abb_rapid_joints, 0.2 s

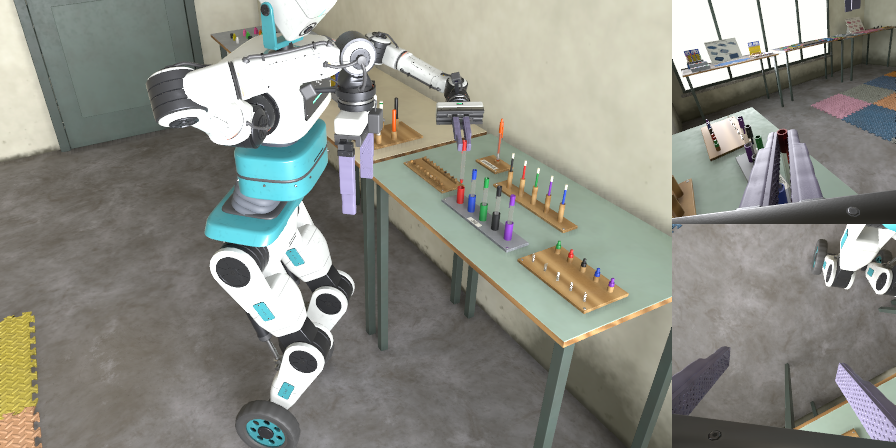R joints -1 121 23 111 126 -96 30, 338 -370 327, 0 0 -100, 0 100 0, 128. L joints 64 68 -81 94 -17 50 -97, 492 165 182, 20 -95 -24, -98 -21 0, 11. Torso joints 335. Base. Camera 592 -1340 890, -25 80 -54, 96 27 -4
T_ROB_R: MoveAbsJ [-1.2,120.6,22.6,111.4,126.2,-96.0,29.9], vmax, fine, tool0;
T_ROB_R: g_MoveTo 128.0;
T_ROB_L: MoveAbsJ [63.8,68.2,-80.8,94.0,-17.0,49.8,-97.2], vmax, fine, tool0;
T_ROB_L: g_MoveTo 10.7;
Set_torso [335.0];
Set_base [0.0,0.0,0.0];

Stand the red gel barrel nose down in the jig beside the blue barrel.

T_ROB_L: MoveAbsJ [62.4,67.4,-80.9,93.0,-17.2,49.7,-98.6], vmax, fine, tool0;
T_ROB_L: g_MoveTo 7.6;
